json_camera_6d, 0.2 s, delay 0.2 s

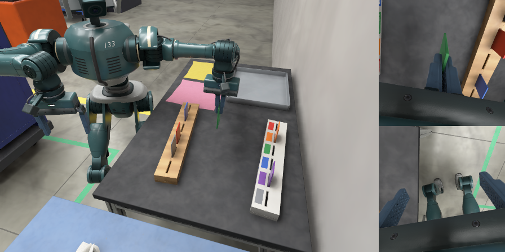R -375 12 717, 0 79 62, -100 5 -6, 110. L 106 -58 823, 0 79 62, -96 -16 21, 3. Base. Camera 654, 0 -78 -62
{"right": {"position": [-0.375, 0.012, 0.717], "rotation": [0.077, 0.617, -0.783, -0.997, 0.051, -0.058], "gripper": 0.110}, "left": {"position": [0.106, -0.058, 0.823], "rotation": [-0.267, 0.595, -0.758, -0.964, -0.161, 0.213], "gripper": 0.003}, "base": [0.000, 0.000, 0.000]}

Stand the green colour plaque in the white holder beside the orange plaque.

{"right": {"position": [-0.375, 0.012, 0.717], "rotation": [0.077, 0.618, -0.783, -0.997, 0.050, -0.058], "gripper": 0.110}, "left": {"position": [0.201, -0.045, 0.805], "rotation": [-0.306, 0.585, -0.751, -0.952, -0.184, 0.244], "gripper": 0.000}, "base": [0.000, 0.000, 0.000]}
